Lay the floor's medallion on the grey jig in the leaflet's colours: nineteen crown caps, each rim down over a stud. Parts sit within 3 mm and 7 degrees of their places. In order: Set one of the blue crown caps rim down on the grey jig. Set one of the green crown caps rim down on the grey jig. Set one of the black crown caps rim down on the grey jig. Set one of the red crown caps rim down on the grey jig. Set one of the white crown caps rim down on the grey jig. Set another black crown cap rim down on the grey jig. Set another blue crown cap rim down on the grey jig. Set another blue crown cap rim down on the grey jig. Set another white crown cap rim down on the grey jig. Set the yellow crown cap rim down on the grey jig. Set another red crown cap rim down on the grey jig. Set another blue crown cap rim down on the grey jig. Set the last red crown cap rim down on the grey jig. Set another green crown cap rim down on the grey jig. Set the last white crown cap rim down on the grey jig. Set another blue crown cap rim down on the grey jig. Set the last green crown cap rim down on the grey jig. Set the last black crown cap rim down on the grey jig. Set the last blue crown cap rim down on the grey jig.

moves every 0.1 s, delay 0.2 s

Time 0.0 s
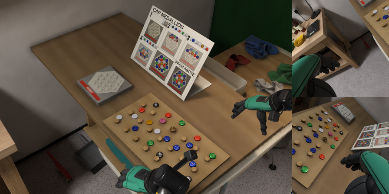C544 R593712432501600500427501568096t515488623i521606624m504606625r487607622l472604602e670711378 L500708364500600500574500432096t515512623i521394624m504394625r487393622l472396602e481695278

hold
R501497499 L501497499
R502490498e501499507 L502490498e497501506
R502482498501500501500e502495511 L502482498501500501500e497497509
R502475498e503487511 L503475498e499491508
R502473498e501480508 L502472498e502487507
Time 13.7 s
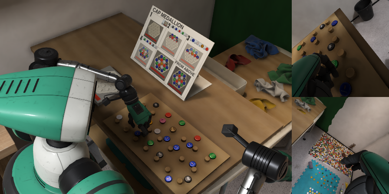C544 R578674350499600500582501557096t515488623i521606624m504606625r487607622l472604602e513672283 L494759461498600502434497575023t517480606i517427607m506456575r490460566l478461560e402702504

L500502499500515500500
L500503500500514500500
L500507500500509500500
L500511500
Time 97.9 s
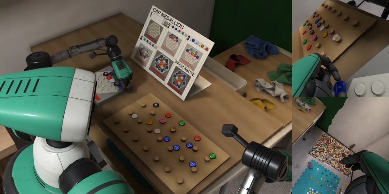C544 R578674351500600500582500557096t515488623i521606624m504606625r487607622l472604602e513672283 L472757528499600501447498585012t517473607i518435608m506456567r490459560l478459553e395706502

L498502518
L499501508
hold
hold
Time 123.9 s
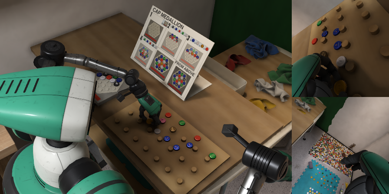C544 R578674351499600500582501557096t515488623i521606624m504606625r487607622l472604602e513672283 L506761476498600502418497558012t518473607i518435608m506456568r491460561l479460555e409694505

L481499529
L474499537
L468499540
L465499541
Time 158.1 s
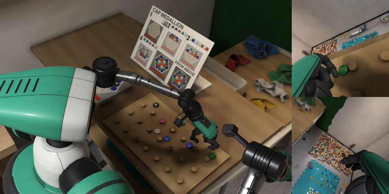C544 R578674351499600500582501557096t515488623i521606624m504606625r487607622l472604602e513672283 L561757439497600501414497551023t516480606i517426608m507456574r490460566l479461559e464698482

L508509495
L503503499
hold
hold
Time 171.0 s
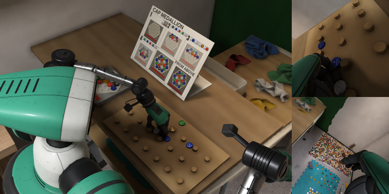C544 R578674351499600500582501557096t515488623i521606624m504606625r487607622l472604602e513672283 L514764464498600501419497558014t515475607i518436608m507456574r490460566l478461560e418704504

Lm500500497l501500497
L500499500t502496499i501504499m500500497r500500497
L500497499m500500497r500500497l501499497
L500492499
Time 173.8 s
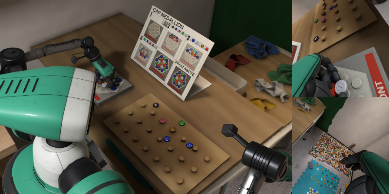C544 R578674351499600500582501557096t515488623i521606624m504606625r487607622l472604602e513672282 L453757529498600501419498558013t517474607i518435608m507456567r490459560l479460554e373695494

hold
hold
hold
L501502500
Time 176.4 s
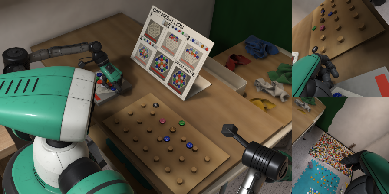C544 R578674351499600500582501557096t515488623i521606624m504606625r487607622l472604602e513672282 L464757517498600502421497562023t517480606i517427607m507456574r490460566l479461559e376696496

L535500462500503500500e523502510
L536499463500503499500
L535500463500503500500
L535499463500503500500
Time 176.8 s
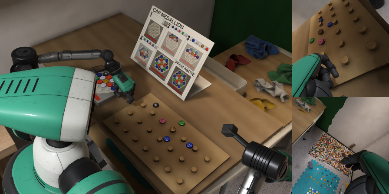C544 R578674351499600500582501557096t515488623i521606624m504606625r487607622l472604602e513672283 L479757502498600502424497565023t517480606i517427607m507456574r490460566l478461560e384698499

L535499463500503499500
L535500462500503499500
L535500462500503499500e538503505
L535499462500503500500e540500504
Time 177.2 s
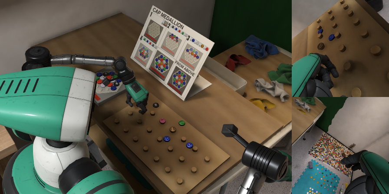C544 R578674350500600500582501557096t515488623i521606624m504606625r487607622l472604602e513672283 L491757489497600502426497568023t517480606i517427607m507456574r490460566l478461560e396700503

L535499463500503500500e541499502
L535500463500503499500
L535499464500503499500
L532499466500503499500
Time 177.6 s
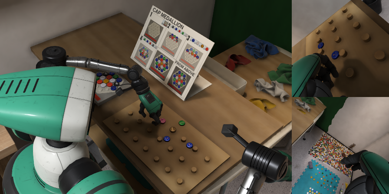C544 R578674350499600500582501557096t515488623i521606624m504606625r487607622l472604602e513672283 L507757471498600502430497571023t517480606i517427607m507456574r490460566l478461560e413701505

L527500471500503500500
L520505478
L513509485500501499500
L506508493
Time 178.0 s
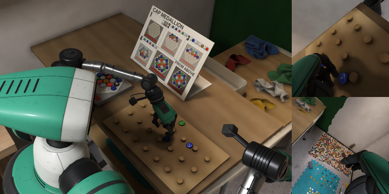C544 R578674350500600500582501557096t515488623i521606624m504606625r487607622l472604602e513672283 L521757458498600502433497574023t517480606i517427607m507456574r490460566l478461560e429702502

L502503498
hold
hold
L499507499
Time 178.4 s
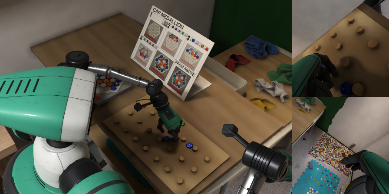C544 R578674350499600500582501557096t515488623i521606624m504606625r487607622l472604602e513672283 L524759454498600502434497575023t517480606i517427607m507456574r490460566l478461560e433704501

L499514499
L499515499e501503499
L500509500
hold
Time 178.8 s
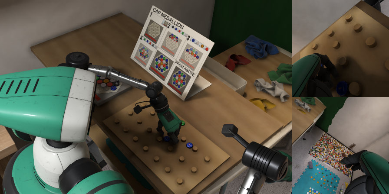C544 R578674350499600500582501557096t515488623i521606624m504606625r487607622l472604602e513672283 L524763454499600502434497575023t517480606i517427607m507456574r490460566l478461560e433705501

L500501499
hold
Li500499501
hold
Lt500496500i500504501
hold
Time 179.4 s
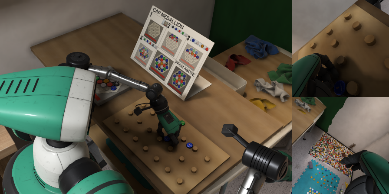C544 R578674351499600500582501557096t515488623i521606624m504606625r487607622l472604602e513672283 L524765453499600502434498575023t517480606i517427607m507456574r490460566l478461560e433705501

Lt500496500i500505500
Lt500497500i500505500
Li500505500
Lt500498500i500504500
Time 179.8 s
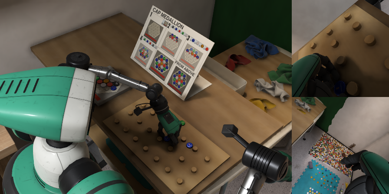C544 R578674350499600500582501557096t515488623i521606624m504606625r487607622l472604602e513672283 L524764453499600502434498575017t517476606i517432607m507456574r490460566l478461560e433705501

Lt501497500i501504500
Lt500501500i500501500
Lt500498499i500502499m500500497r500499498l501499498
Lr500500497
L500499500t500497499i500503499m500500497r500500497l501500497
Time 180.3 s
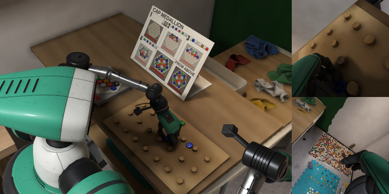C544 R578674350499600500582501557096t515488623i521606624m504606625r487607622l472604602e513672283 L524764453499600502434498575014t517475606i518435607m507456574r490460566l478461560e433705501

L500497500m500500497r500500497l500500498
L500492500m500500497r500500497l500500498
L500485500m500500497l500500498
L498484504m500500497r500499498l500499498
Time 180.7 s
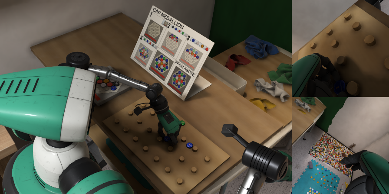C544 R578674351499600500582501557096t515488623i521606624m504606625r487607622l472604602e513672283 L524764453499600502434497575013t517473607i517435608m507456570r490460562l479460556e433705501

L495489511
L489495521
L481499531
L473500539e467497507
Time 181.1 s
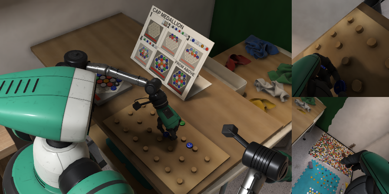C544 R578674350499600500582501557096t515488623i521606624m504606625r487607622l472604602e513672283 L523759456499600502434498575013t517473607i517434608m507456566r491459560l479459554e432703501

L468500542e462496506
L464499543e460496504
L463500543r499499499l500500499e460498501
L462500542e460498499
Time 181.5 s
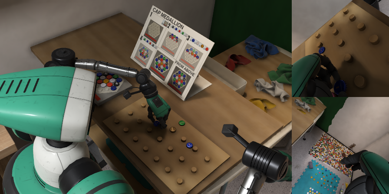C544 R578674351499600500582501557096t515488623i521606624m504606625r487607622l472604602e513672283 L514759470499600502434498575013t517473607i517434608m507456566r491459560l479459554e419703504

L461501541e464495498
L460501540
L459499539
L457498537
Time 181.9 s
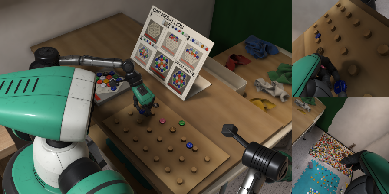C544 R578674350499600500582501557096t515488623i521606624m504606625r487607622l472604602e513672282 L498759487499600502434498575013t517473607i517434608m507456566r490458559l478459553e403701504

L456496535
L456496534
L456496535
L456498535
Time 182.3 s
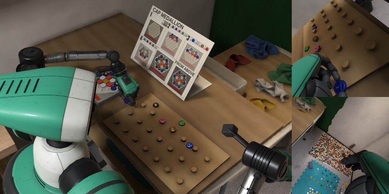C544 R578674350499600500582501557096t515488623i521606624m504606625r487607622l472604602e513672283 L479758504499600502434498575013t517473607i517434608m507456566r490458559l478459553e388699501

L455499535
L456500535
L456500536
L457500534
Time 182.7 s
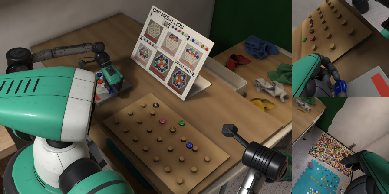C544 R578674351499600500582501557096t515488623i521606624m504606625r487607622l472604602e513672283 L463757516499600502434498575013t517473607i517434608m507456566r490458559l478459553e378697497

L460500532
L467500526
L476502519
L486502511500500500500
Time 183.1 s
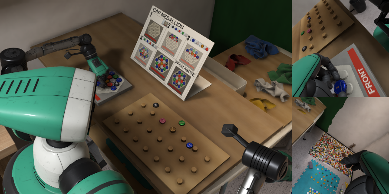C544 R578674351499600500582501557096t515488623i521606624m504606625r487607622l472604602e513672283 L445757530499600502434498575013t517473607i517434608m507456566r490458559l478459553e373696494

L494501505
hold
hold
hold
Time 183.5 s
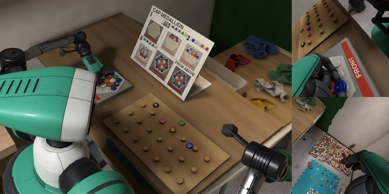C544 R578674351499600500582501557096t515488623i521606624m504606625r487607622l472604602e513672283 L438758535499600502434498575013t517473607i517434608m507456566r490458559l478459553e373696494

L500504500
L500507500
L500506500
hold
hold
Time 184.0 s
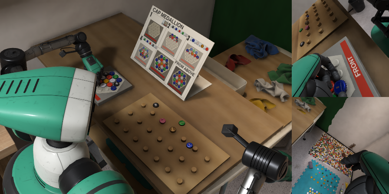C544 R578674350499600500582501557096t515488623i521606624m504606625r487607622l472604602e513672283 L438759536499600502434498575013t517473607i517434608m507456566r490458559l478459553e373696494

Lt499499499i500502499
L500500500t499500500i500501500
Lt500501500i500499500
L500499500t500502500i500498500
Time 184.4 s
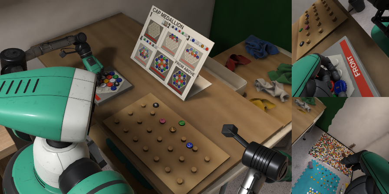C544 R578674350499600500582501557096t515488623i521606624m504606625r487607622l472604602e513672283 L438759535499600502434498575013t517473607i517435608m507456566r490458559l478459553e373696494

L500496500t500503500i499497500
L501493499t500503500i499496500
L505492496t499505500i499494500m500500504r500500502l500501502
L512494493500499500500m500500506r500499503l501502503
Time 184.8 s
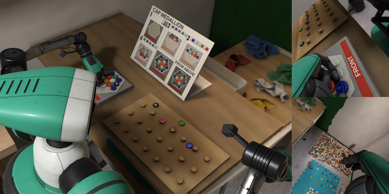C544 R578674351499600500582501557096t515488623i521606624m504606625r487607622l472604602e513672283 L438758535499600502434498575017t517476607i517432608m507456566r490458559l478459553e373696494

L521497488500498500500t500502500m500500506r500499504l501501503
L530499483500497500500r500500502l501501503
L538500477500497500500m499500502r500500502l500500502
L543499474500497500500l500500502
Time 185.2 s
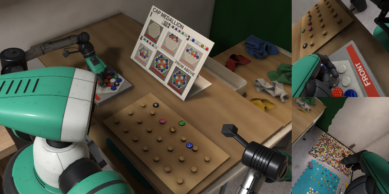C544 R577674350499600500582501557096t515488623i521606624m504606625r487607622l472604602e513672283 L443757533498600502433497574023t516480607i516427608m507457572r490458562l479461556e373696494

L545499473500497500500m500500501r500501501
L545499473500497500500r500501501l500500501
L545500473500496500500e520502510
L546500473500496499500r500501501
